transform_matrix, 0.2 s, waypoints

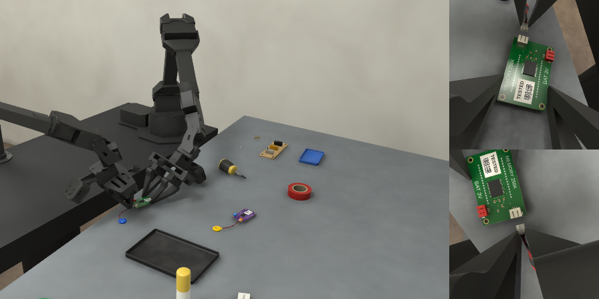R 313 -3 19, 11 32 -94, 96 -29 1, 5. L 323 70 11, -20 -68 -71, -96 28 0, 34. Camera 1041 -759 661, -47 77 -42, 84 54 5
right matrix: 0.268 0.957 0.108 0.313 0.902 -0.288 0.320 -0.003 0.338 0.012 -0.941 0.019; gripper: 0.005
left matrix: -0.196 -0.961 -0.197 0.323 -0.678 0.278 -0.681 0.070 0.709 0.000 -0.705 0.011; gripper: 0.034

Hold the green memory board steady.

right matrix: 0.267 0.958 0.108 0.313 0.903 -0.288 0.320 -0.003 0.337 0.012 -0.941 0.019; gripper: 0.001
left matrix: -0.197 -0.961 -0.197 0.323 -0.679 0.278 -0.680 0.070 0.708 0.000 -0.707 0.011; gripper: 0.031
